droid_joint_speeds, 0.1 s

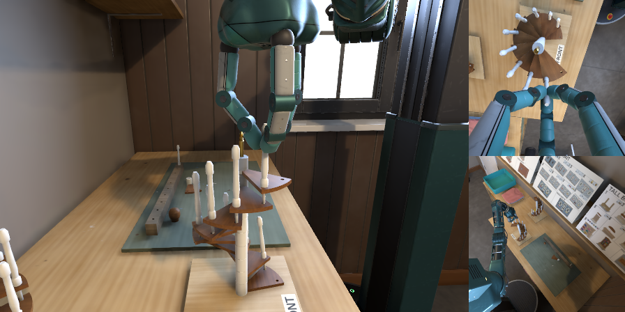R joints -61 70 42 -40 -102 -111, 430 493 273, -1 1 -100, -94 34 1, 1, tips 0 -9 152, 7 4 152, -8 5 152. Torso joints 721. Base. Camera 473 779 337, -3 -96 -28, -100 3 -1

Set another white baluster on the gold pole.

[-0.05, -0.17, 0.36, -0.12, -0.05, -0.03, 1.00, 0.000, 0.000, 0.000, 0.000, 0.000, 0.000, 0.000, 0.000, 0.000, 0.000, 0.000, 0.000, 0.00]
